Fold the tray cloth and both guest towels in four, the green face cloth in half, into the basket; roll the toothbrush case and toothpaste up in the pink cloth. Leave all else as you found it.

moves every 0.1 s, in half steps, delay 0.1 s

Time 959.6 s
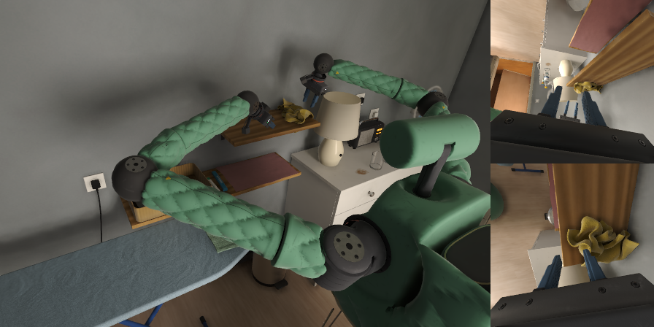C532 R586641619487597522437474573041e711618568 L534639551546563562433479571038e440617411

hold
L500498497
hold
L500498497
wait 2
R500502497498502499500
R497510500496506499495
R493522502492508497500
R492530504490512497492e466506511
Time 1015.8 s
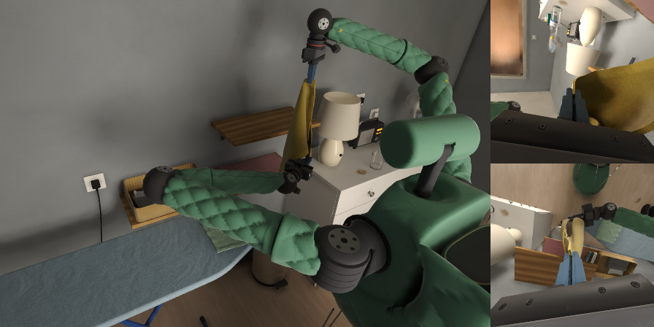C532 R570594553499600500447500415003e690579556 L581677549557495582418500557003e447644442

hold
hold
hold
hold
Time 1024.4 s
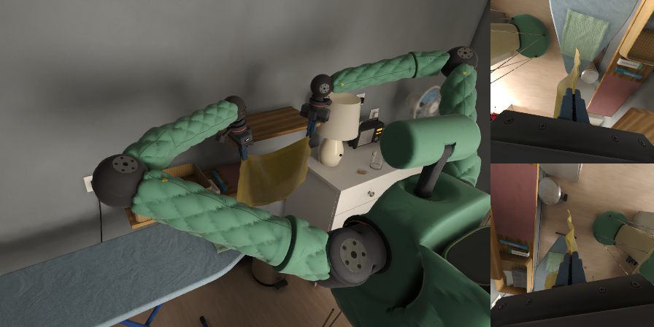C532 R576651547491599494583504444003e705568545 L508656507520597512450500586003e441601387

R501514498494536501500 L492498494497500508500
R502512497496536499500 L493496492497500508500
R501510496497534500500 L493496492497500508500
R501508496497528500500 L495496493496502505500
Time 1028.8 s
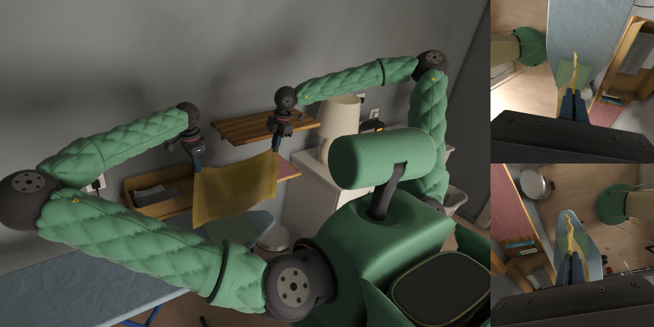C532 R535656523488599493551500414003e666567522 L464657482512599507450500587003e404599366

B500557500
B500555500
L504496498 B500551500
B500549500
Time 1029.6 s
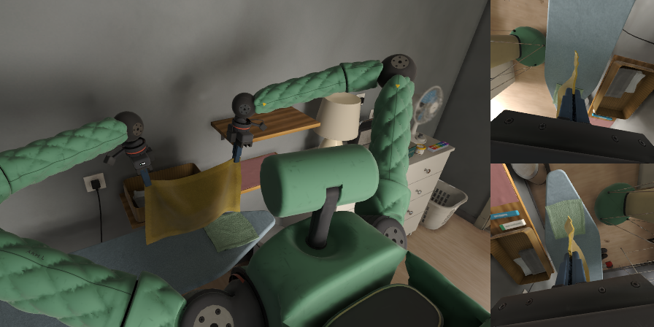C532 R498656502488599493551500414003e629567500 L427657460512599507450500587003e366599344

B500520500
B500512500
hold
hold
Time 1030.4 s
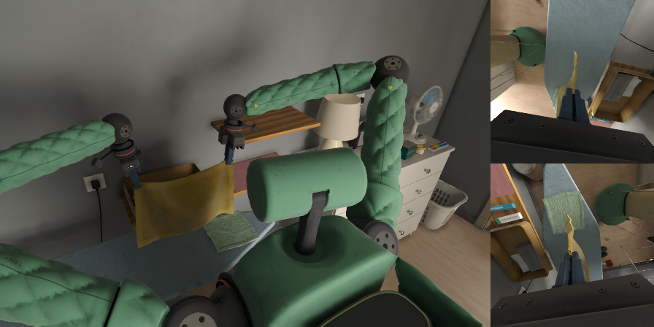C532 R492656498488599493551500414003e621567495 L421657457512599507450500587003e358599339

hold
hold
hold
hold
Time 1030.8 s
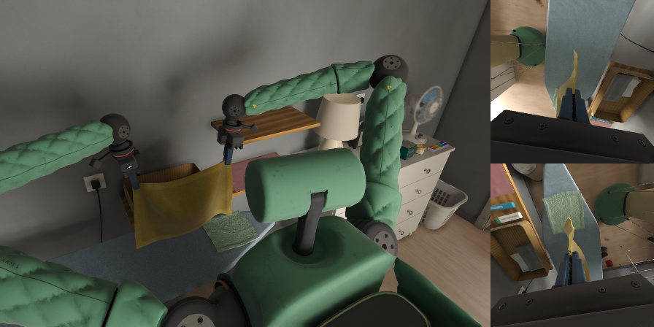C532 R492656498488599493551500414003e620567495 L420657457512599507450500587003e358599339

hold
hold
hold
hold
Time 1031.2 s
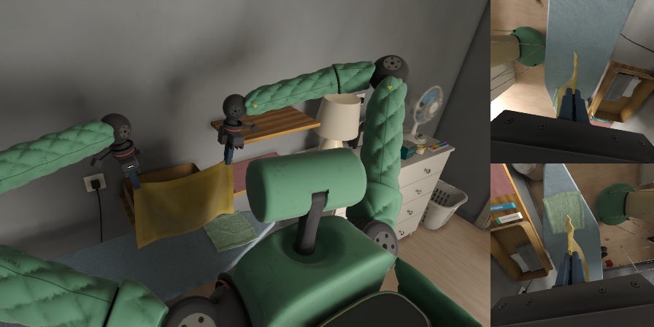C532 R492656498488599493551500414003e621567495 L421657457512599507450500587003e358599339

hold
hold
hold
hold
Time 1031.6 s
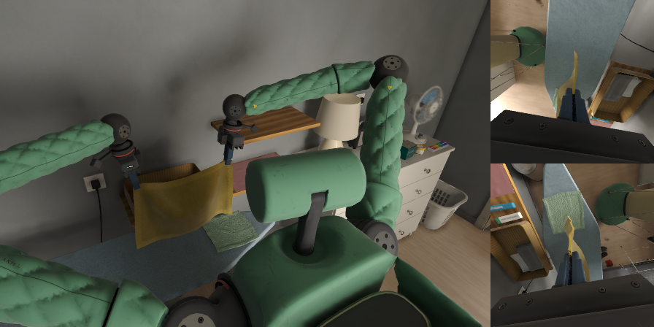C532 R492656498488599493551500414003e621567495 L421657457512599507450500587003e358599339

hold
hold
hold
hold
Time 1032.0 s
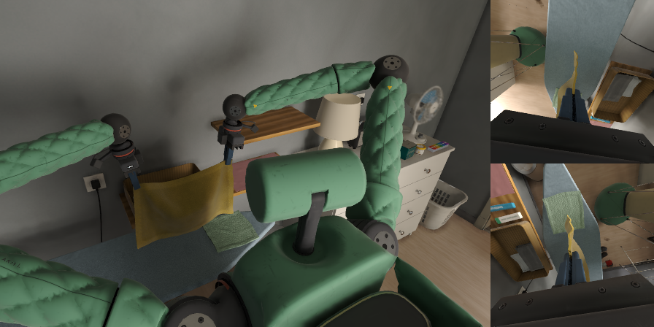C532 R492656498488599493551500414003e621567495 L421657457512599507450500587003e358599339

hold
hold
hold
hold
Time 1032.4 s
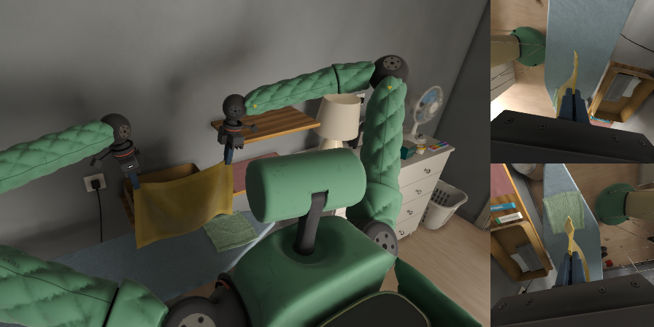C532 R492656498488599493551500414003e621567495 L421657457512599507450500587003e358599339

hold
hold
hold
R497500500 L496498499
R490502503 L488502503
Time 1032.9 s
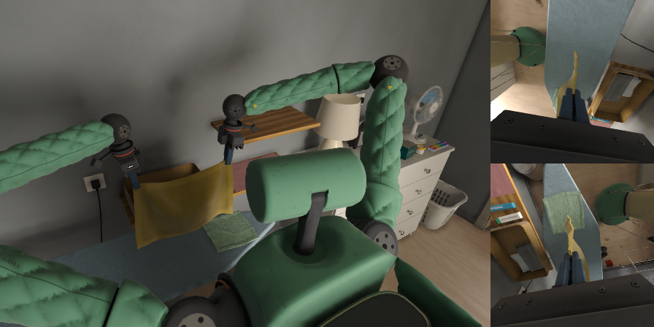C532 R492656498488599493551500414003e621567495 L421657457512599507450500587003e358599339

R478504505 L475504506502500501500
R467506509503500500500 L464506507
R460510512504500501500 L455510508500500503500
R453512514504502501500 L448512510502500504500e496512505
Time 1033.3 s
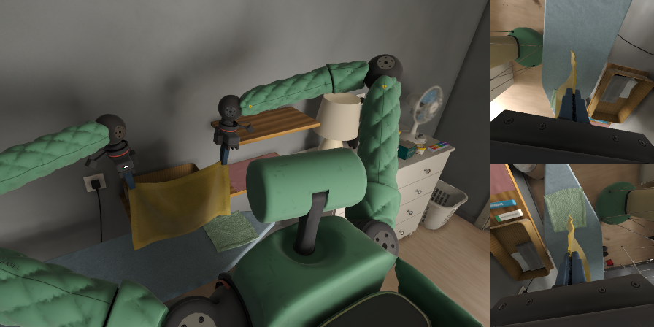C532 R487658500489599494551500414003e615567497 L415658458512599508450499587003e357602338

R453512514 L447512512502500504500e496510505
R452510515504500501500 L447510512502500504500e495512506
R453512517504500501500 L447510512502500504500e495514509
R455512515 L448510510502500504500
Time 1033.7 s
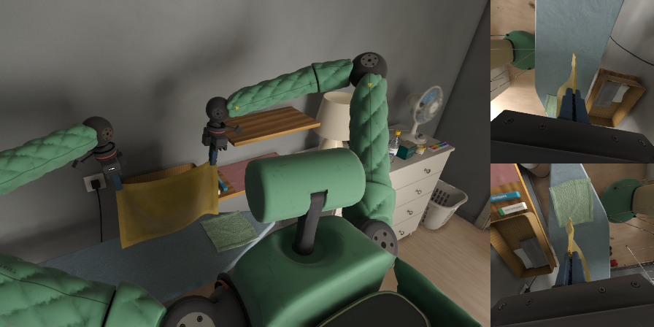C532 R476661503489599496551503414003e603566499 L403661461510599508450498586003e356604336

R455512515503502502500 L447510512502500504500
R455512515504500501500 L449510513502500504500
R452510515 L447512512502500504500
R453510514503502500500 L448510510502500504500e497510513
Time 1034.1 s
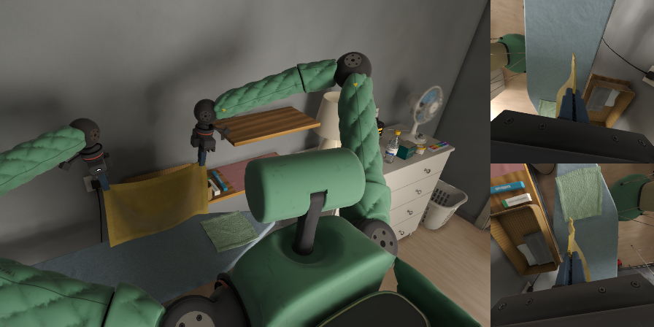C532 R465664507488599499551505414003e592567500 L391664464508599509450496586003e355607335

R452512515504502501500 L447510512502500504500e499506514
R453510517 L449510513e498508516
R455512515504500501500 L447510512502500504500e498508516
R455512515 L447510512e497512520
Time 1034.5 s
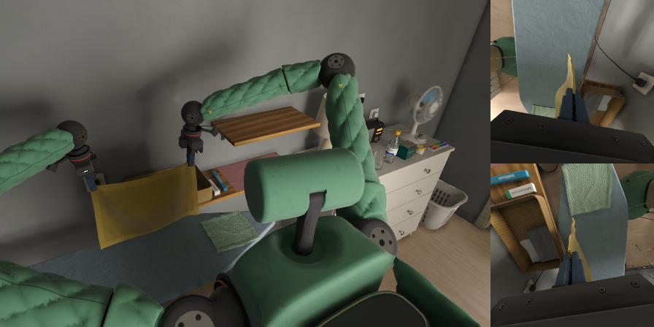C532 R454667510489599500550506414003e580569501 L379667466506599510450494586003e354609335

R453510514504500501500 L450510511502500504500e497512520
R452512515 L448510510502500504500
R455510515503502502500 L448510510502500504500
R455510515503502502500 L450510511502500504500
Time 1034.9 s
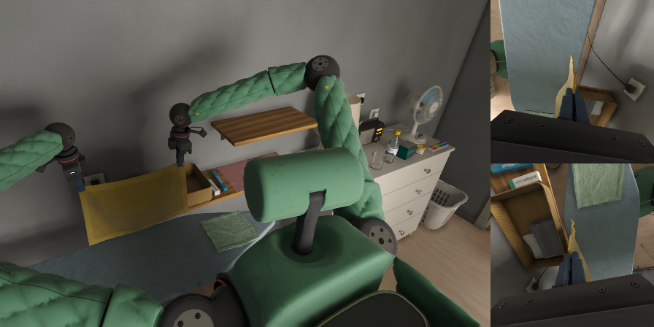C532 R442671514489599503550508414003e566572502 L365671469503599511450492586003e354612336

R459510513504500501500 L453508511502500504500
R466508511 L461506510502500504500
R477504507 L473504504
R486502504 L485500503e501500521
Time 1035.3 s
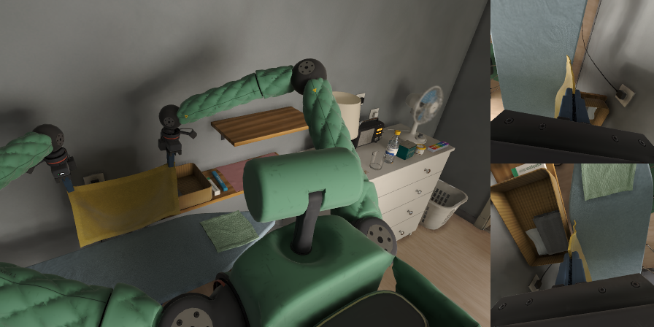C532 R433673517489599505550510414003e559574502 L356673472502599512450490586003e353613337

hold
L503494500
R504494501502500501500
R503496500
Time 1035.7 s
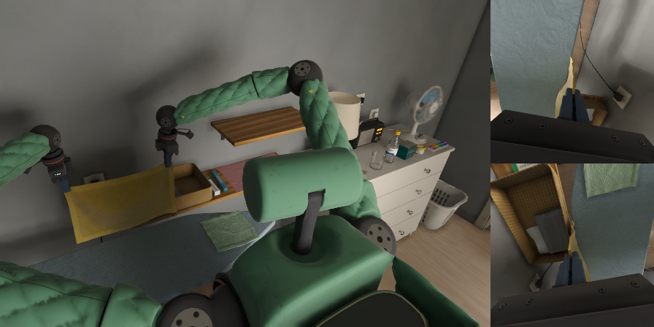C532 R431674518489599505550510414003e557575502 L353674472501599512450490586003e353613338

hold
hold
R501496498
R501496498 L503496500
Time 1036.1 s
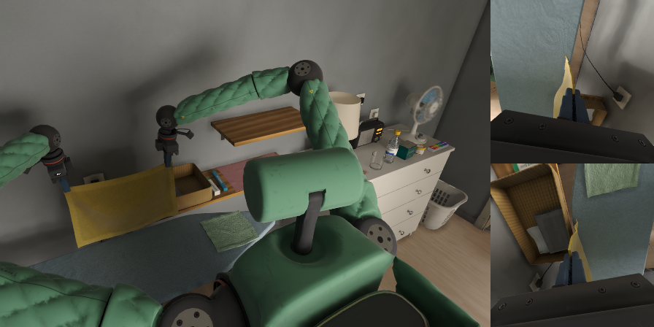C532 R431674518489599505550510414003e557575502 L353674472501599512450490586003e353613338

hold
hold
hold
hold
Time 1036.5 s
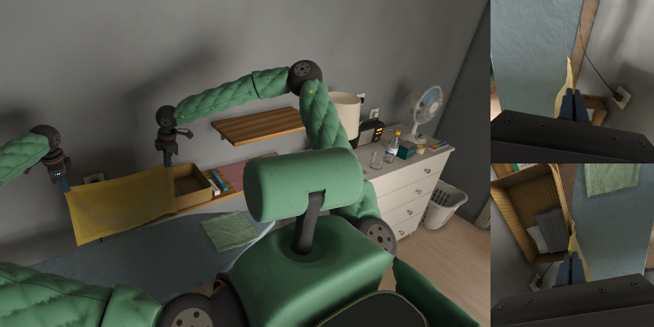C532 R431674517488599505550510414003e557575502 L353674472501599512450490586003e353613338

hold
hold
hold
hold
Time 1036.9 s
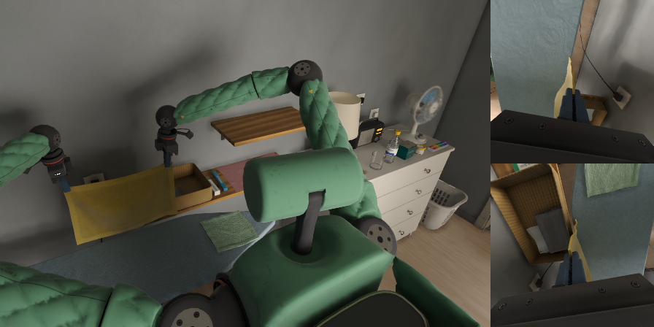C532 R431674518488599505550510414003e557575502 L353674472501599512450490586003e353613338

hold
hold
hold
hold
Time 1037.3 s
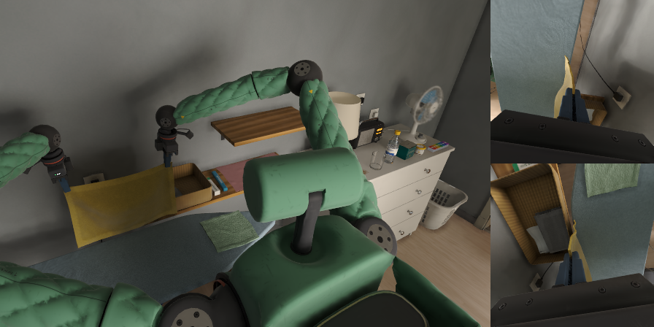C532 R431674517488599505550510414003e557575502 L353674472501599512450490586003e353613338

hold
hold
hold
hold
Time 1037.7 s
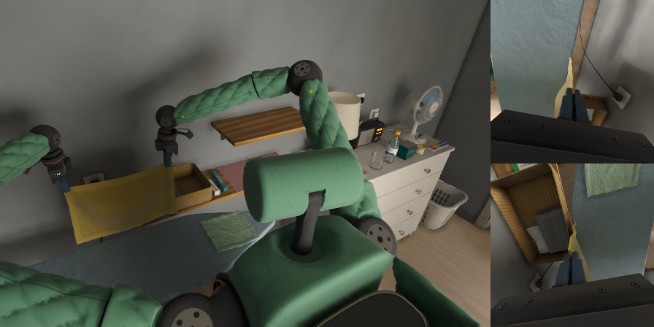C532 R431674517488599505550510414003e557575502 L353674472501599512450490586003e353613338

hold
hold
hold
hold
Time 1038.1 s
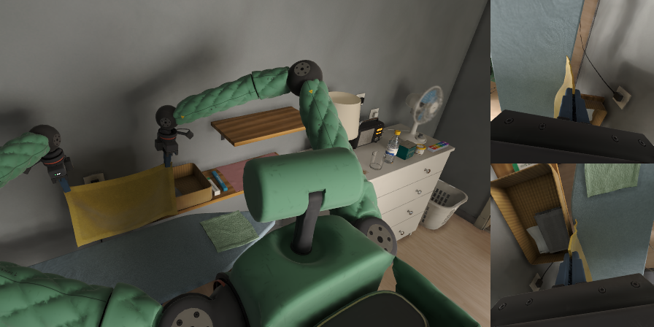C532 R431674517488599505550510414003e557575502 L353674472501599512450490586003e353613338

hold
hold
hold
hold
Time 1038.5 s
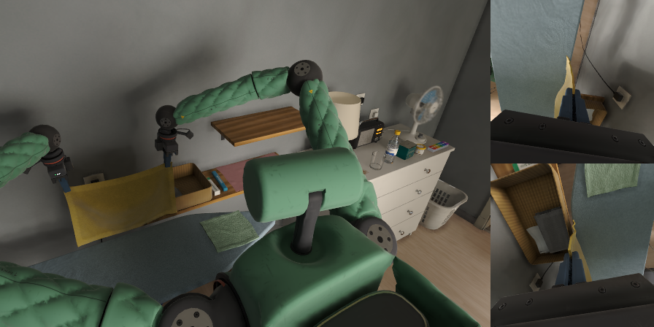C532 R431674518488599505550510414003e557575502 L353674472501599512450490586003e353613338

hold
hold
hold
hold
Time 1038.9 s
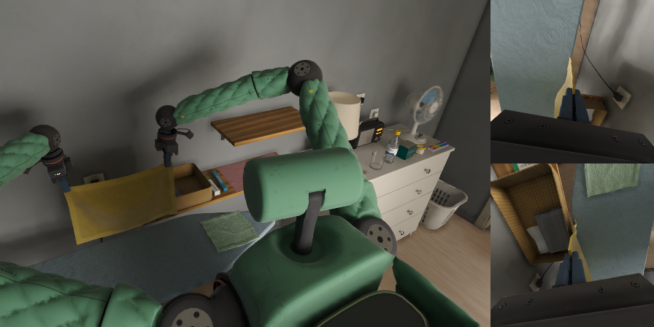C532 R431674517488599505550510414003e557575502 L353674472501599512450490586003e353613338

hold
hold
hold
hold
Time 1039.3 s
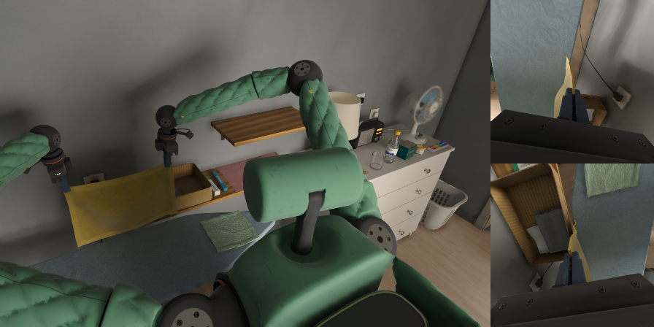C532 R431674517488599505550510414003e557575502 L353674472501599512450490586003e353613338

hold
hold
hold
hold
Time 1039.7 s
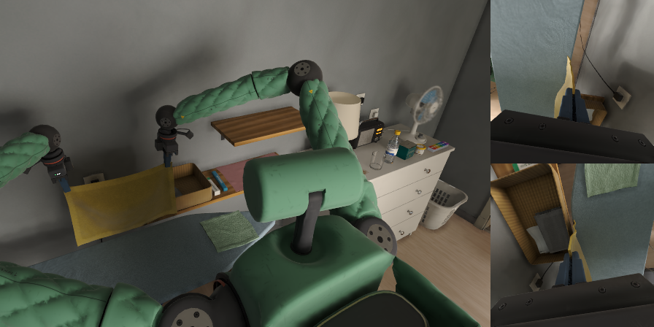C532 R431674517488599505550510414003e557575502 L353674472501599512450490586003e353613338

hold
hold
hold
hold
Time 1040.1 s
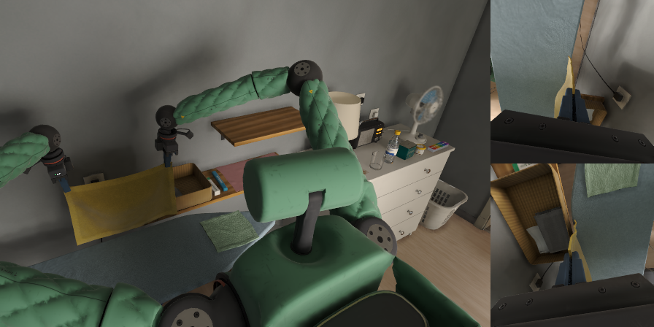C532 R431674517488599505550510414003e557575502 L353674472501599512450490586003e353613338

hold
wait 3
R504502498503498500500 L504500495500500503500
R505506497503494500500 L505506494
R508514493504488498500 L506512492500500503500
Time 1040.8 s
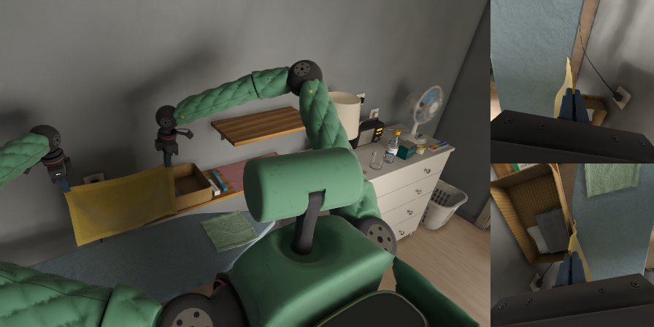C532 R431674517489599506551511415003e557575502 L353674472500599512450489586003e353613337

R509520492505482497500 L507520491500500503500
R510528487507478498500 L510526487501500506500
R512530484507476498500 L511528483501500506500
R517530478507476498500 L514528476502500504500
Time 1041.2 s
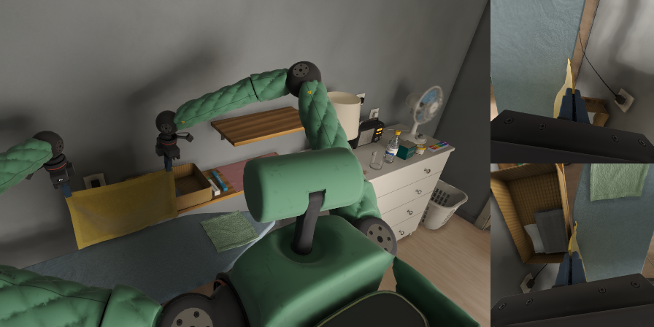C532 R432679516490599508561512422003e556576502 L354679470498599513450488586003e353615336

R520528472507478498500 L518528471503500502500e497512488
R522528466507480501500 L521528468505502504500
R523528467507480501500 L522526466505500504500
R523528467506480499500e486508502 L522528466503500502500
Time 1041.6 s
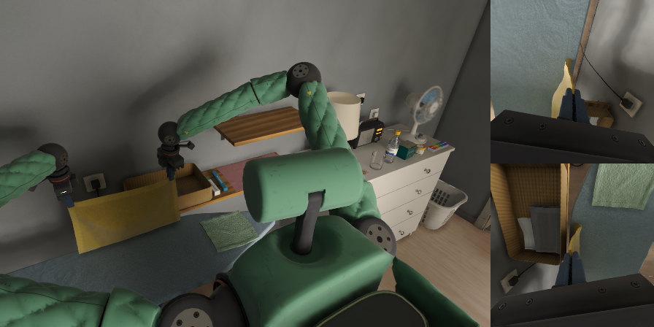C532 R435686510489599511573515434003e557576503 L357686465495599515451485586003e352618330

R522528469506482499500e484508500 L521528468503500502500
R522528466506486499500 L521528468503500502500
R522528466506486499500 L522528466503500502500
R522528466504486501500 L522528466505500504500
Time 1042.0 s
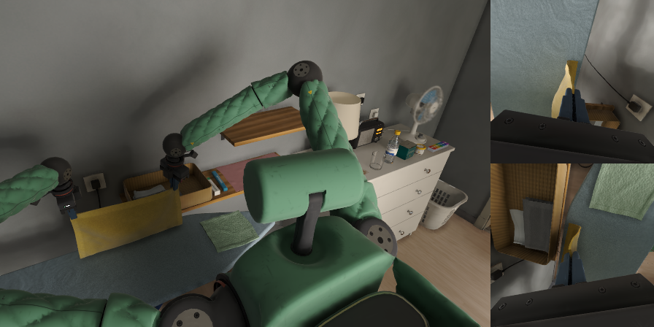C532 R440694502488598515582518446003e557575501 L361694457493598517451481585003e351623321

R523528467504488501500 L523528467
R523530467504488501500 L525528466504500501500e499516479
R522528466506488499500 L522526466504500501500
R522530466506488499500e484524513 L521528468505500504500
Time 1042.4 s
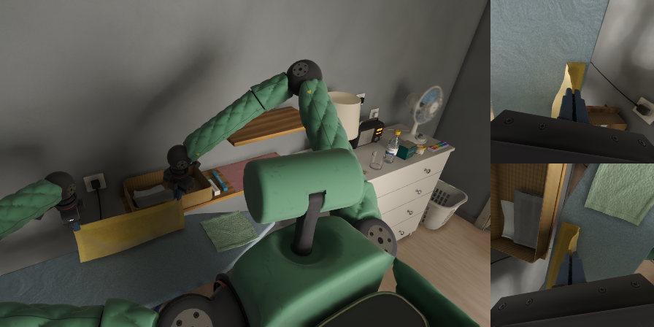C532 R444701495486598517587520454003e555574500 L366701449492598520451478584003e351627313

R522530466506490502500e494540526 L521530468e498532480
R522532469504490501500e493540525 L521530468503502502500e497542478
R522532469504490501500e490542523 L522530469503500502500
R521530468504492501500e492548527 L522530469504500501500
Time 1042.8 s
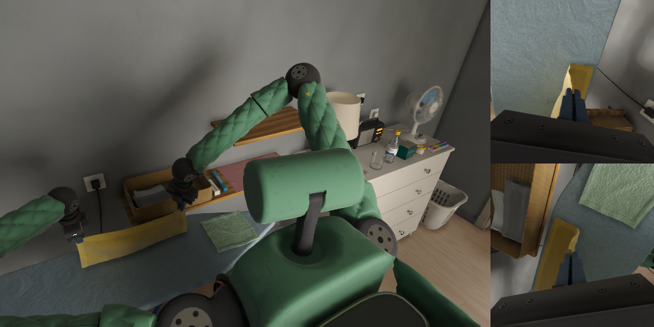C532 R448707489485597519590522461003e556578503 L369707443490597523451476584003e351633308

R521530468504494501500e488544524 L521530468504500501500
R521532468504494501500e488546524 L521532468503500502500
R519530469504492501500e495556529 L519530469503500502500
R521532471504492501500e500570536 L519530469503500502500
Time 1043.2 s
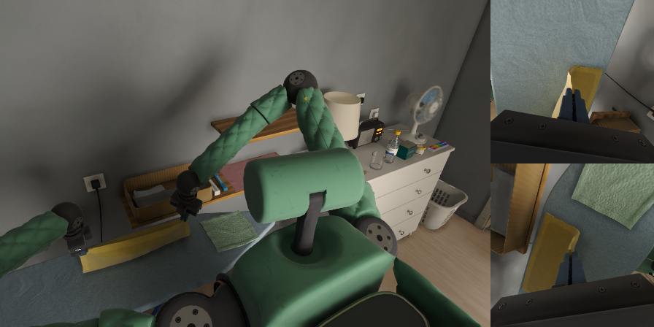C532 R452714482483596522591524467003e555585508 L373715436489596525452473583003e352638301

R522534469506492499500e497574536 L521530468503500502500
R521532468504494501500e497576533 L521532468503500502500
R521532468503494500500e498578532 L522532469503500502500
R519532469504494501500e498580529 L519532469503500502500e504528483
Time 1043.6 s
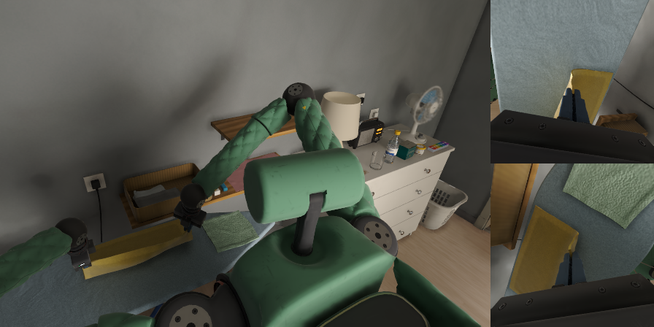C532 R455722476482595524593525472003e557599515 L377722430487595527452470582003e353642295

R519534469504494501500e494584526 L519534469e507528482
R520536472504494501500e498584524 L518534471504500501500
R520534472e501580521 L518532474
R521534471503496500500e492568514 L518534471503500502500
